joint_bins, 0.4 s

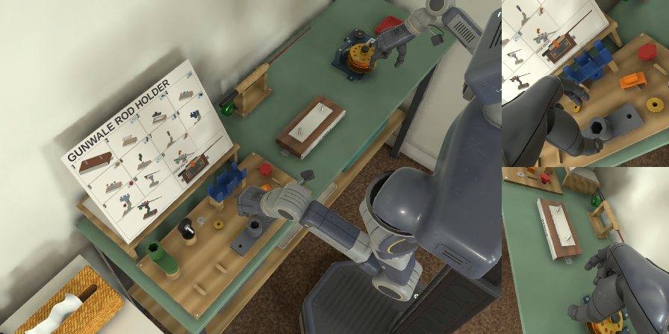R joints 93 57 -73 89 86 -83 -57, 404 -420 174, 0 0 -100, 71 70 0, 42, tips 15 8 125, 15 86 126, 6 43 75, -10 40 66, -21 39 60. L joints 53 -12 -44 120 -1 -75 -12, 404 201 99, 0 0 -100, -100 0 0, 64, tips 15 -7 125, 23 -87 126, 6 -87 125, -10 -40 66, -21 -39 60. Torso joints 660. Base. Camera 22 683 1252, 35 -42 -83, -77 -64 0

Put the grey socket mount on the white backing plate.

128 128 128 128 128 128 128 112 128 128 128 128 128 128 128 128 128 128 128 128 128 128 128 131 123 140 125 137 135 112 171 128 128 128 128 128 128 128 128 128 128 128 128 128 128 128 128 128 128 128
